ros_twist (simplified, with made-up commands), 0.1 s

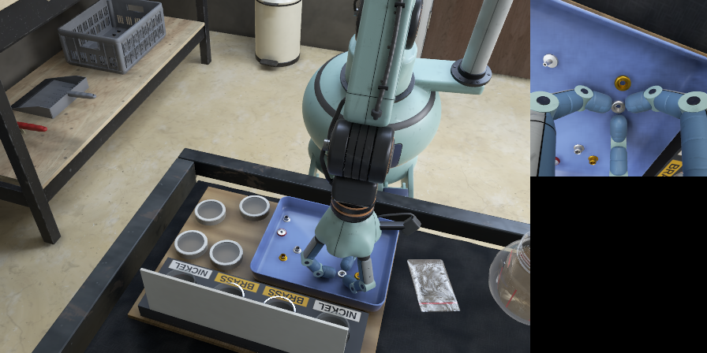R 460 -47 11, 1 0 -100, 94 -35 1, 17, tips 0 -16 132, 14 8 133, -15 8 132. Base. Camera 982 -84 668, -74 -12 -66, -16 99 0

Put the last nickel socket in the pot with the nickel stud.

twist: {linear: {x: 0.000, y: 0.000, z: 0.000}, angular: {x: 0.00, y: 0.00, z: 0.00}}
gripper: {position: 0.009}
thumb: {thumb_x: 0.000, thumb_y: 0.014, thumb_z: 0.000}
index: {index_x: -0.015, index_y: -0.018, index_z: 0.000}
middle: {middle_x: 0.015, middle_y: -0.008, middle_z: 0.000}
cmd_vel: {linear: {x: 0.000, y: 0.000}, angular: {z: 0.00}}
